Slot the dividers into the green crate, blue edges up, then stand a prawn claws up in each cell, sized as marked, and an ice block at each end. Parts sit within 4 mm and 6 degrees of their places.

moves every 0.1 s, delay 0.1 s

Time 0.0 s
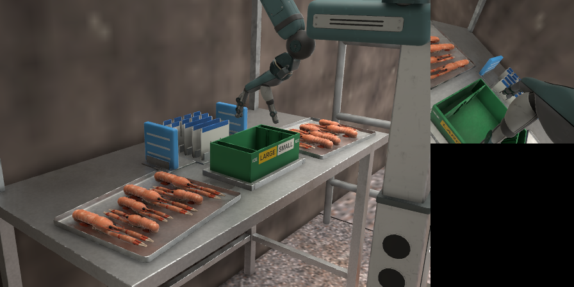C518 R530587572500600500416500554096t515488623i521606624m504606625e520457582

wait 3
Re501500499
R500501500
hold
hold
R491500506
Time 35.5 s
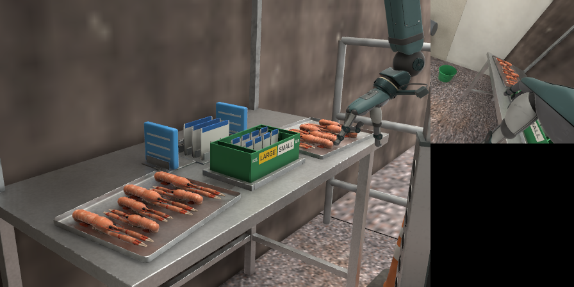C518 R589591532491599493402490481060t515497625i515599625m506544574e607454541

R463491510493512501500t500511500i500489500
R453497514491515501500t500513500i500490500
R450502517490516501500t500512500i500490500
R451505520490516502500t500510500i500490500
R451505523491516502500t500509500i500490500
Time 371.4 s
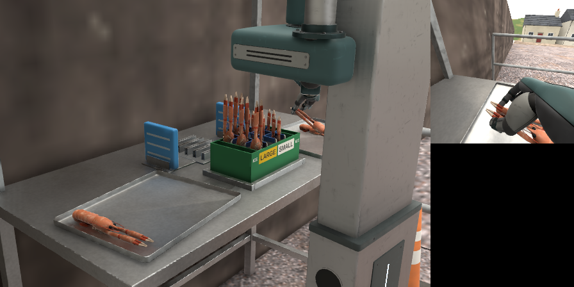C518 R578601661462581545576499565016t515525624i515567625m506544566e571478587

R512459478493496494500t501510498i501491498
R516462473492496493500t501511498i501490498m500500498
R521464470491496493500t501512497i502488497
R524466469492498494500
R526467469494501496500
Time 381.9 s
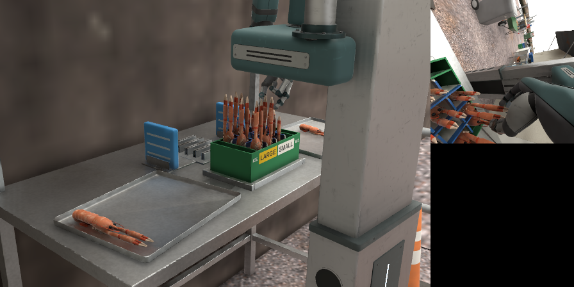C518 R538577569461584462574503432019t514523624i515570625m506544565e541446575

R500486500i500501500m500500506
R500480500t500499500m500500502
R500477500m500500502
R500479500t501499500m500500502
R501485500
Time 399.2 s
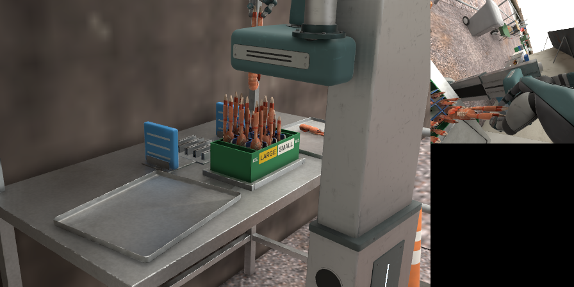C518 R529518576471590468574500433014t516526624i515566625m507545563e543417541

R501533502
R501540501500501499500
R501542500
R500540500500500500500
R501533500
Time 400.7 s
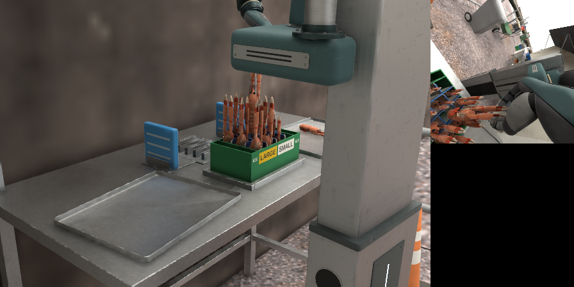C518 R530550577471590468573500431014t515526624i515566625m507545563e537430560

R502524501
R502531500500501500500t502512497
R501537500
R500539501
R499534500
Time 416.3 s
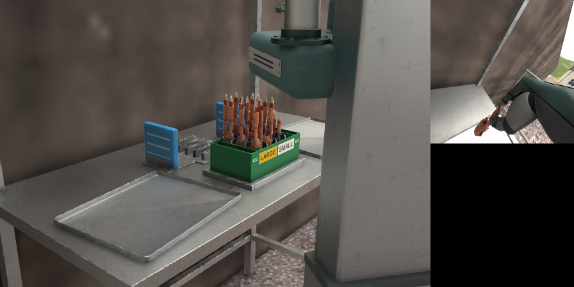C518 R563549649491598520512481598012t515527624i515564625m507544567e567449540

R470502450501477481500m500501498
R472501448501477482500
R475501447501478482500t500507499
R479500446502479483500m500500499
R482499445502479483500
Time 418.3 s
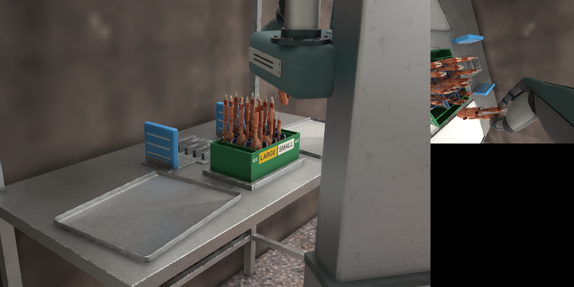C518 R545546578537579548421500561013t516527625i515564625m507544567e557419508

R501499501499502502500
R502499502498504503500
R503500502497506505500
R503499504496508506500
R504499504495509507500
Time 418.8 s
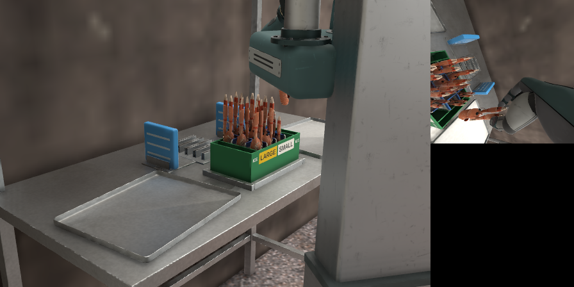C518 R546546579535584541426497568013t516527625i515564625m507544567e558418508

R505498505495510508500
R505499505494511509500
R505499505494512509500
R505498505495512509500
R505498505495512508500
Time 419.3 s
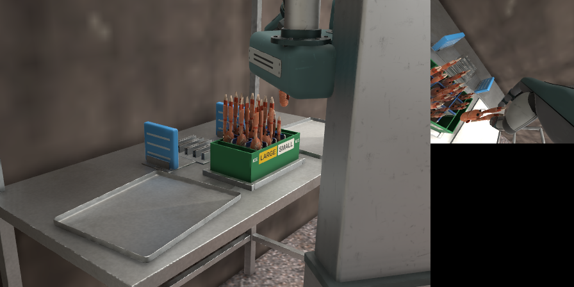C518 R548545581527593526443494582013t516527625i515564625m507544567e560418507

R506499505495512508500
R506499504495512508500
R505499504495512508500
R505499505495512508500
R506499505496512508500
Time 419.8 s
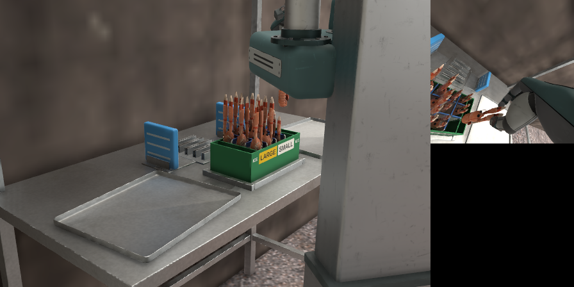C518 R550545583516598511463495593013t516527625i515564625m507544567e561418508

R506499504496511507500
R505499503496511507500
R504499503497509506500
R503499503498507504500
R503500502498504502500
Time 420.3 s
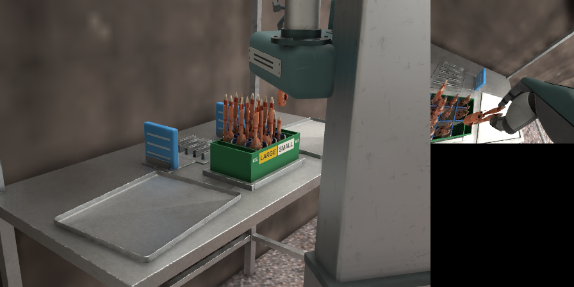C518 R552545584506600503481498598013t516527625i515564625m507544567e563418508

R502500501499502501500
hold
hold
hold
R500501500500499499500
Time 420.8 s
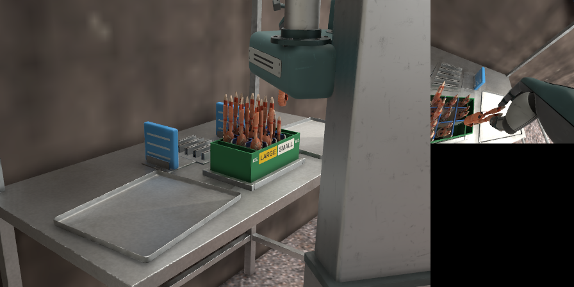C518 R552545584505600502483499599013t516527625i515564625m507544567e563418508

R499502500500496498500
R499505500501494496500
R499510500502494496500
R499516500502494496500
R499523500501495497500
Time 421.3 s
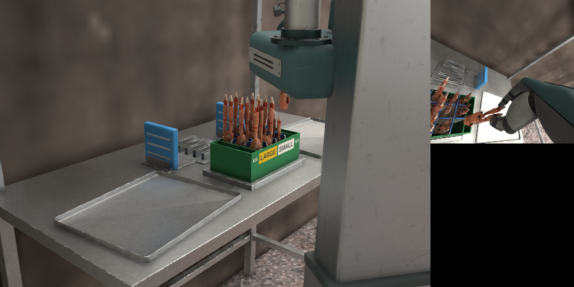C518 R552549584511599505474498596013t516527625i515564625m507544567e562420512

R499526500500497498500
R500524500
R500520500
R500514499501500500500
R500508499
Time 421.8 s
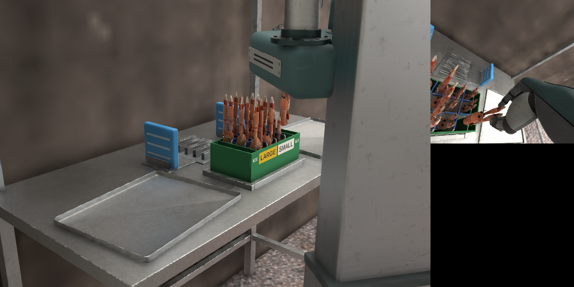C518 R552561585513599506471498596013t516527625i515564625m507544567e561427522

hold
hold
hold
hold
R500502500
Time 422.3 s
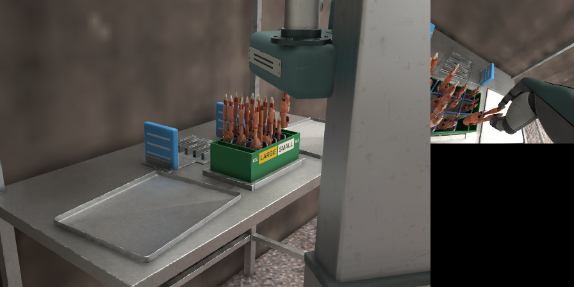C518 R552562584513599506471498596013t516527625i515564625m507544567e561428522

R501506500
R501511501
R501516501
R501524500
R501532500
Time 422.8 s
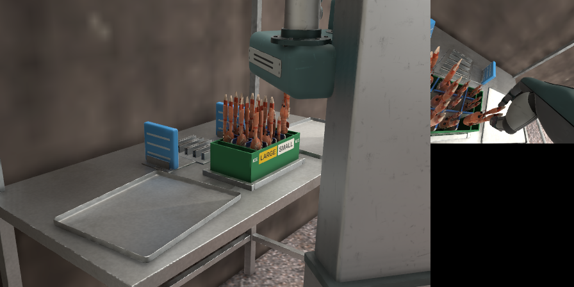C518 R552569585513599506471498596013t516527625i515564625m507544567e560433528

R500537500
R500539500
R500534500
R500527500
R500518499
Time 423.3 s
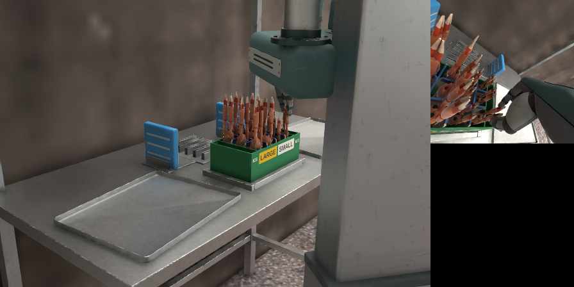C518 R552588585513599506471498596013t516527625i515564625m507544567e559449540

R500512499
R500506500
hold
hold
R500501499500498499500
R500501499501496497500
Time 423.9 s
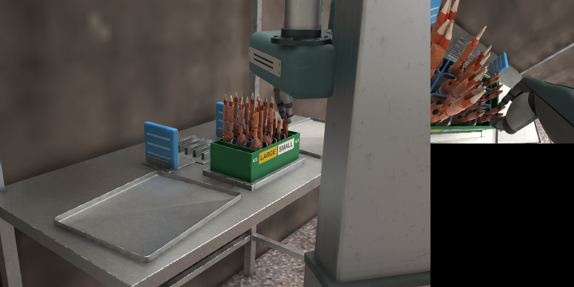C518 R552591585513599506471498596013t516527624i515564625m507544567e559452542

R500501499502495496500
R501501499501496497500t499504499i500496499
R501501500501498498500t500501500i500499500
Rt500499500i500501500
Rt501497500i500503500
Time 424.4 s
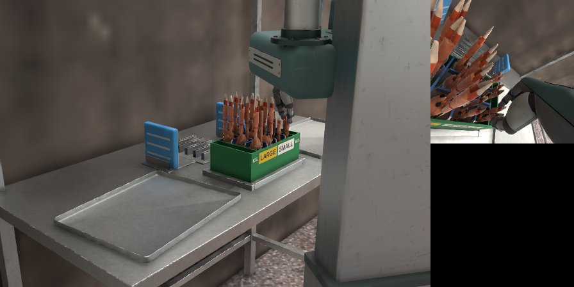C518 R553591585518598509465497594013t515527624i515565626m507544567e559452542

Rt501496500i500504500
Ri500503500
Rt500499500i500502500m500500502
hold
R500497500t499501500m500500502
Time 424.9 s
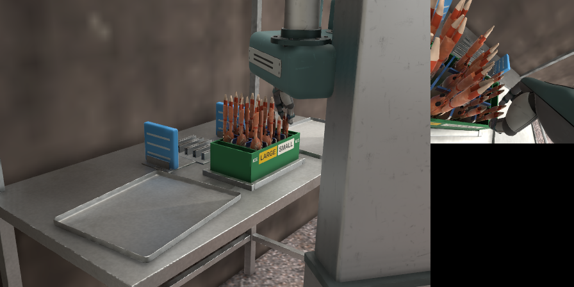C518 R553591585518598509465498594019t516523624i515569626m507544568e559452542

R500489500m499500502
R500479500
R500475500500500500500m500500502
R500477499m500500502
R500486500m500500502
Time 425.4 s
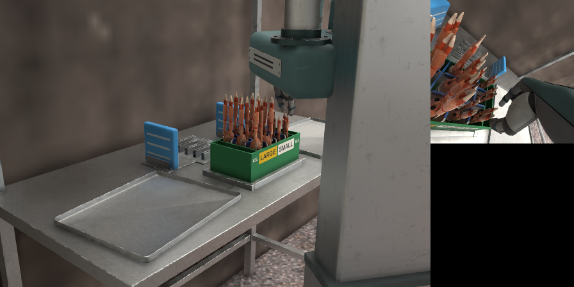C518 R553583584518598509465497594018t515524624i515570626m506544571e559443537

R500495500m500500502
Rm500500502
hold
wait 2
Rt500493501i500510500m500501505
Rt499474501i500526498m499510523
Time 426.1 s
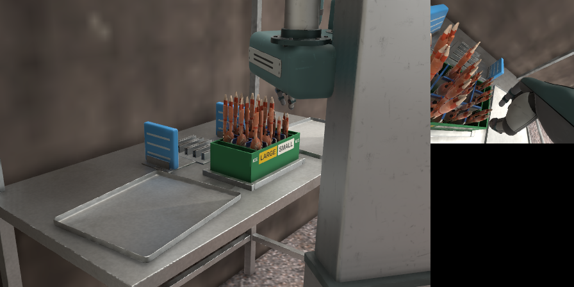C518 R553580584518598509465498594018t515524625i515570626m506544574e559442536

Rt499456493i501547488m497545540
Rt500454486i505547483m498577530
Rt499465483i503531485m499575509
Rt500481486i504515490
Rt501492492
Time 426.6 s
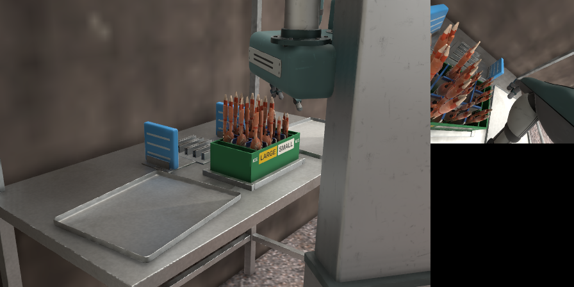C518 R553580584518598509465498594096t514469612i519626610m504621613e559442536

Rt501497496
R499498501m500501499
R497489502500499500500
R492479504
R480474508499497501500
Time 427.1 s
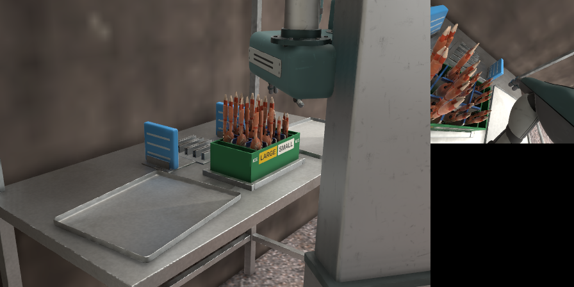C518 R552577585518598509464498593096t515464606i521629607m504630608e559439533

R467474512499494501500
R456480514499493501500
R451488514499492502500
R448494511499492502500
R447496508499492502500
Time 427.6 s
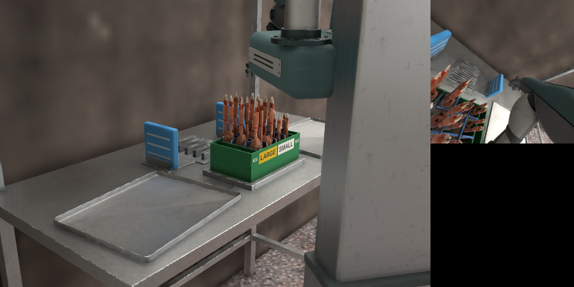C518 R532567592514599509453498588096t515464606i521630607m504630608e549435528

R446498505499492502500
R446499503499492502500
R446500500499492502500
R445500498499493502500
R445501495499493502500
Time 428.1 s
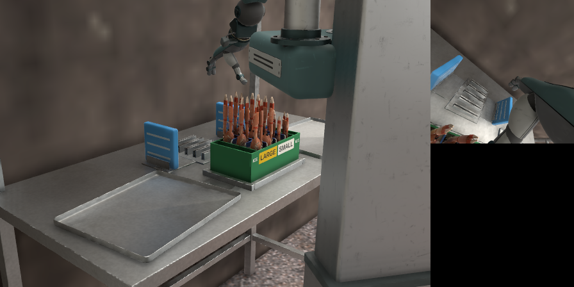C518 R503566594510599509441499581096t515464606i521630607m504630608e537439527

R446502493499492501500
R447504490499493501500
R448507488499493501500
R450513487499493501500
R453519486499494501500
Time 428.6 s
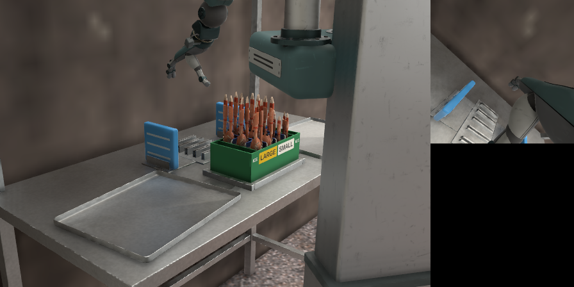C518 R475569590508599508430500572096t515464606i521630607m504630608e524447525

R461527486499495501500
R471533488499496501500
R484531492
R494524495
R499513497
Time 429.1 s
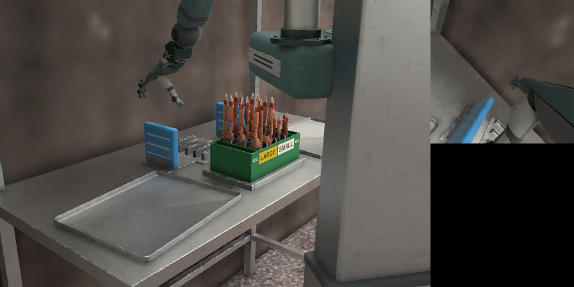C518 R460584584506600506425501567096t515464606i521630607m504630608e515460526

hold
hold
R499510499
R499520499
R499523499
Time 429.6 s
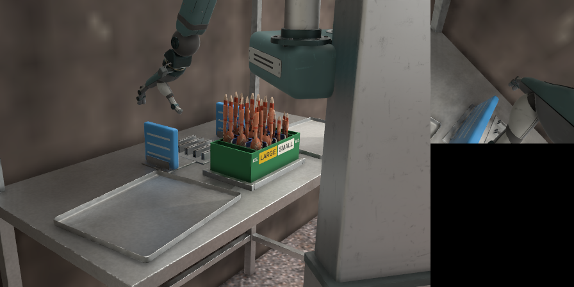C518 R459589584506600506425500566096t515464606i521630607m504630608e513464527

R500521499
R500518499501500501500
R501516499
R501509500
R500503501
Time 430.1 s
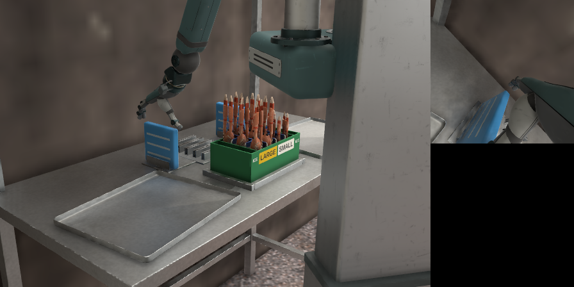C518 R459599583505600507425499566096t515464606i521630607m504630608e512471529

R500500500
Rt500504504i500495505m500495504
Rt500504505
Rt500504504m500495504
Rt500504503i500495504m500496504
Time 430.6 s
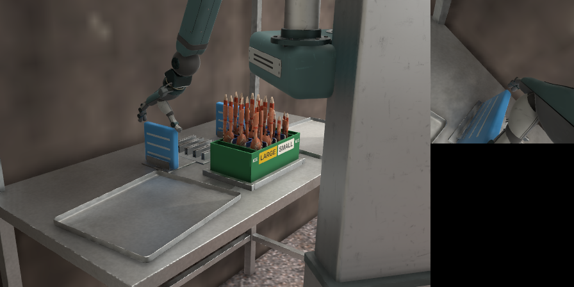C518 R459599583505600507425499566096t515467610i521625611m504626612e512472529

Rt500504502i500495504m500496504
Rt500503502i500495504m500495504
Rt500502502i500495504m500495504
Rt500502502i500495504m500495504
Rt500503501i500499500m500495503
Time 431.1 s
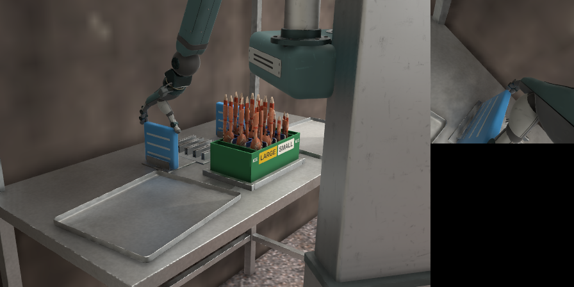C518 R459599583505600507425499566096t515472614i521619616m504619618e512471529

Rt500504502m500499500
Rt500501501i500494503m500498501
Rt500507503i500489505m500495501
Rt501514506i500484507m500491503
Rt501516507i500485506m500492502
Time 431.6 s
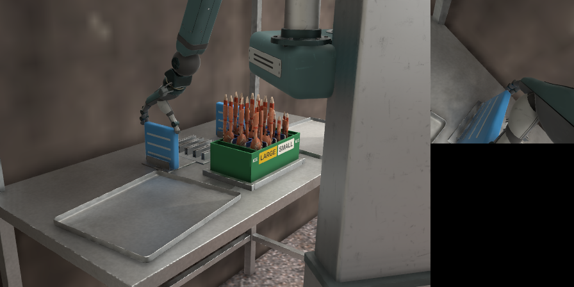C518 R459599583505600507425499566096t515474615i521617618m504617619e512471529

Rt500517507i500484506m500491502
Rm500492502
hold
hold
R500491501
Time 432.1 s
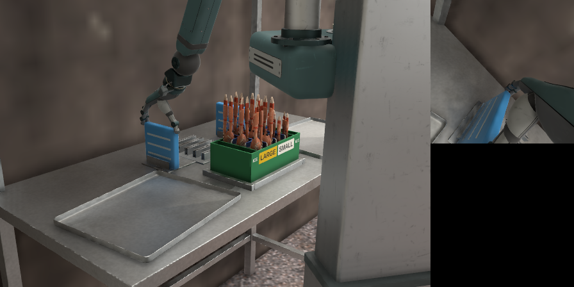C518 R459599583505600507425499566096t515475616i521616618m504616620e512471529

R500478501
R500463501
R503455499
R507452498500499499500
R513456495501499499500
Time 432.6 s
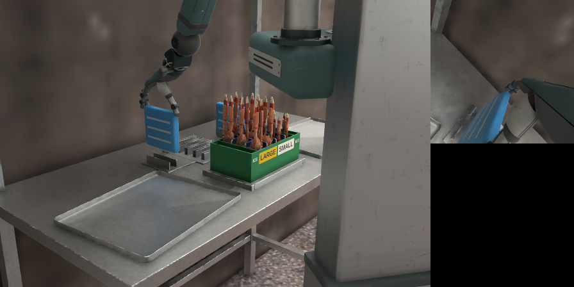C518 R460580583505600507425499566096t516476616i521616618m504616620e516456525

R526469490502499498500
R539482484502499498500t498515505
R545491479503499497500
R546495477503498497500
R545497476503498497500
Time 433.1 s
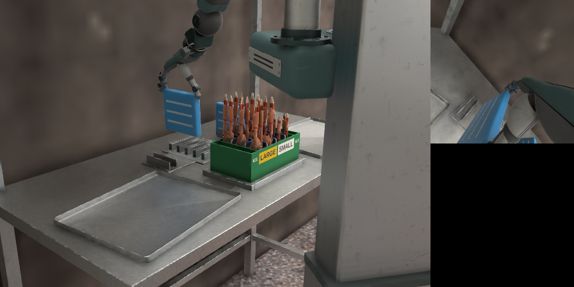C518 R480571574509599513423499564096t516476617i521617618m504616620e525440520

R544496475503499497500
R544495473502499497500
R543494472502499496500m501490502
R540494472502498496500
R535497474502499497500
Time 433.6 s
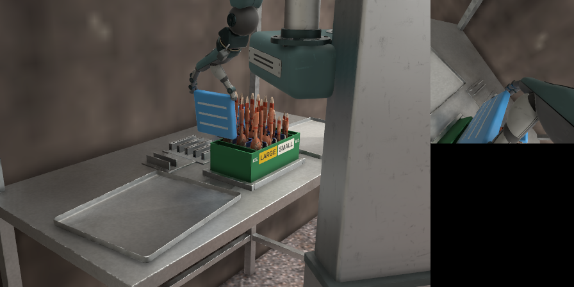C518 R502569559514597518422499562096t516476617i521617618m505616620e533431516

R524505482502499498500
R513512491
R506510498
R502504500
Rt497514505i499483506
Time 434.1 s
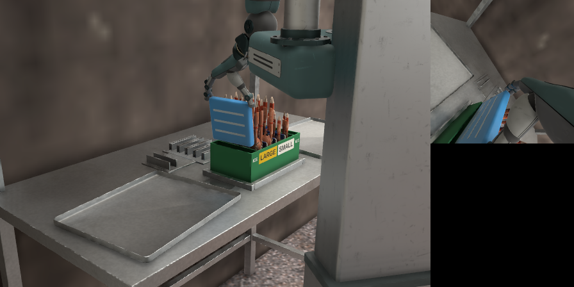C518 R509572554515597520421500562096t516476617i522617618m505616620e533433518

hold
hold
hold
R501499501
hold
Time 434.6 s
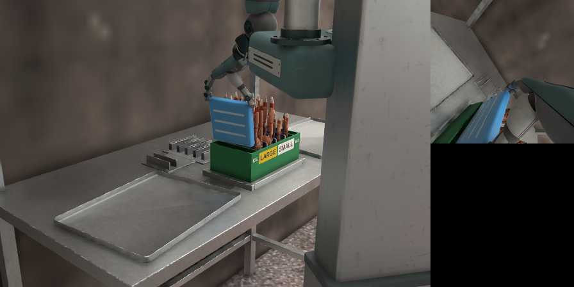C518 R509572554515597520421500562096t515476617i522617618m505616620e533433518

hold
R500499501500500500500t499513505
hold
hold
R502501499500501500500
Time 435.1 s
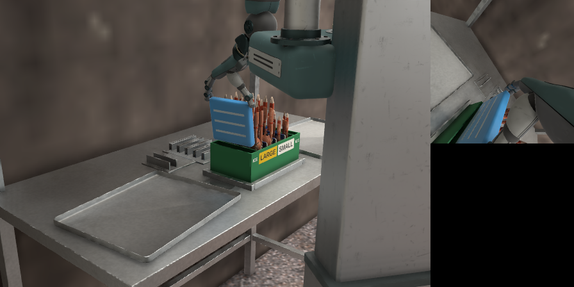C518 R509572554515597520421500562096t515475616i522616618m505616620e533433518

R503503499499502500500
R502504500
R501504501
R500506500
R501507500
